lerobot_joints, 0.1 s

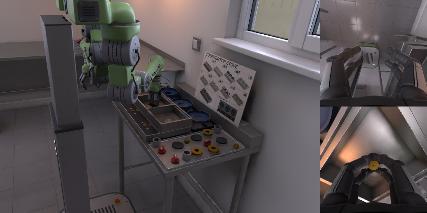R joints -49 7 64 26 139 121 -38, 404 182 68, -1 -1 -100, -69 -72 1, 0, tips 19 -3 145, 18 3 144, -18 7 146, -18 -4 145. L joints 88 -63 90 85 122 145 -143, 90 454 120, 0 0 -100, 100 6 0, 60, tips 18 38 147, 18 -38 146, -18 -38 146, -18 38 146. Torso joints 739. Base. Camera -204 -1093 728, 41 80 -43, 90 -43 5
{"right_j1.pos": -49.5, "right_j2.pos": 7.5, "right_j3.pos": 63.5, "right_j4.pos": 26.2, "right_j5.pos": 138.8, "right_j6.pos": 120.6, "right_j7.pos": -37.8, "right_grip.pos": 0, "right_thumb_x.pos": 19.3, "right_thumb_y.pos": -2.7, "right_thumb_z.pos": 144.6, "right_index_x.pos": 18.4, "right_index_y.pos": 3.0, "right_index_z.pos": 144.2, "right_middle_x.pos": -18.4, "right_middle_y.pos": 7.0, "right_middle_z.pos": 145.6, "right_ring_x.pos": -18.4, "right_ring_y.pos": -4.2, "right_ring_z.pos": 145.4, "left_j1.pos": 87.9, "left_j2.pos": -62.7, "left_j3.pos": 89.6, "left_j4.pos": 84.6, "left_j5.pos": 122.0, "left_j6.pos": 145.4, "left_j7.pos": -142.7, "left_grip.pos": 47, "left_thumb_x.pos": 18.4, "left_thumb_y.pos": 37.8, "left_thumb_z.pos": 146.8, "left_index_x.pos": 18.4, "left_index_y.pos": -37.8, "left_index_z.pos": 146.3, "left_middle_x.pos": -18.4, "left_middle_y.pos": -37.8, "left_middle_z.pos": 146.3, "left_ring_x.pos": -18.4, "left_ring_y.pos": 37.8, "left_ring_z.pos": 146.3, "t1.pos": 738.8, "forward.pos": 0.0, "left.pos": 0.0, "turn_left.pos": 0.0}

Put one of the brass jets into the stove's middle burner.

{"right_j1.pos": -49.4, "right_j2.pos": 8.2, "right_j3.pos": 59.6, "right_j4.pos": 31.2, "right_j5.pos": 137.4, "right_j6.pos": 123.4, "right_j7.pos": -11.0, "right_grip.pos": 0, "right_thumb_x.pos": 18.8, "right_thumb_y.pos": 1.6, "right_thumb_z.pos": 142.8, "right_index_x.pos": 18.4, "right_index_y.pos": -4.7, "right_index_z.pos": 140.4, "right_middle_x.pos": -18.4, "right_middle_y.pos": -4.7, "right_middle_z.pos": 140.0, "right_ring_x.pos": -18.4, "right_ring_y.pos": 6.5, "right_ring_z.pos": 139.8, "left_j1.pos": 87.9, "left_j2.pos": -62.6, "left_j3.pos": 89.6, "left_j4.pos": 84.5, "left_j5.pos": 122.0, "left_j6.pos": 145.4, "left_j7.pos": -142.6, "left_grip.pos": 48, "left_thumb_x.pos": 18.4, "left_thumb_y.pos": 37.6, "left_thumb_z.pos": 147.0, "left_index_x.pos": 18.4, "left_index_y.pos": -38.5, "left_index_z.pos": 147.1, "left_middle_x.pos": -18.4, "left_middle_y.pos": -38.5, "left_middle_z.pos": 147.1, "left_ring_x.pos": -18.4, "left_ring_y.pos": 38.5, "left_ring_z.pos": 147.1, "t1.pos": 738.8, "forward.pos": -0.2, "left.pos": 0.0, "turn_left.pos": 0.0}
